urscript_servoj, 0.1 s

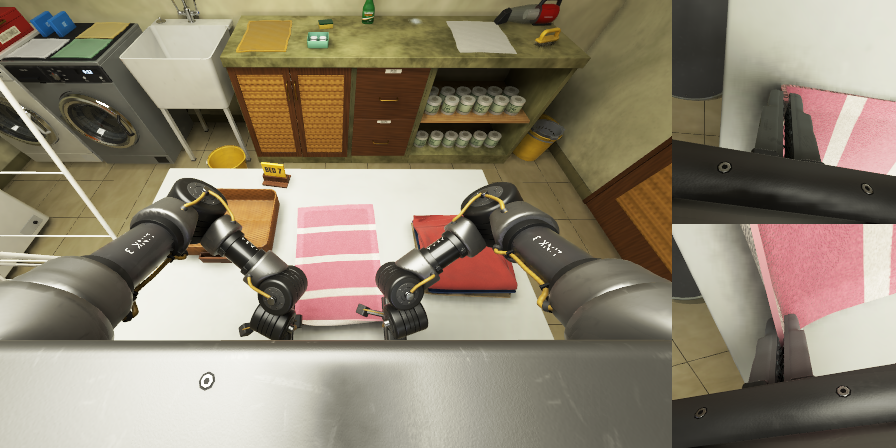R joints 61 12 -129 118 -66 -54 -73, 260 -146 34, 15 0 -99, 99 0 15, 3. L joints 62 6 -131 118 -68 -52 115, 253 132 39, 15 0 -99, 99 0 15, 4. Torso joints 908. Base. Head 0 58. Camera 119 0 789, 53 0 -85, 0 -100 0
servoj([1.0578, 0.2026, -2.2463, 2.0562, -1.1462, -0.9422, -1.2689]) # right
rq_move(248) # right
servoj([1.0789, 0.1105, -2.2850, 2.0603, -1.1915, -0.9150, 2.0138]) # left
rq_move(246) # left
set_torso([0.908])
set_base([0.000, 0.000, 0.0000])
set_head([-0.0008, 1.0121])

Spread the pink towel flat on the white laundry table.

servoj([1.0566, 0.2063, -2.2469, 2.0536, -1.1420, -0.9404, -1.2762]) # right
rq_move(255) # right
servoj([1.0747, 0.1095, -2.2863, 2.0563, -1.1922, -0.9123, 2.0142]) # left
rq_move(255) # left
